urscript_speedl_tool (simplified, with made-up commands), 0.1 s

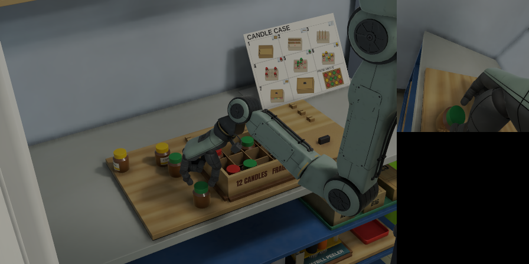R -37 935 1207, 0 100 -1, -99 0 16, 25, tips 20 26 148, 20 87 150, 8 53 88, -14 49 79. Base. Camera 1860, -2 54 84, 100 5 0

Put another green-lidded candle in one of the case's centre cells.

speedl(in_tool([-0.002, 0.001, 0.038, 0.00, 0.00, 0.00]), a=5)
rq_move(206)
set_thumb([-0.002, 0.015, 0.004])
set_index([-0.001, -0.024, 0.007])
set_middle([0.000, 0.000, 0.000])
set_ring([0.000, 0.000, 0.000])
set_base([0.000, 0.000, 0.00])
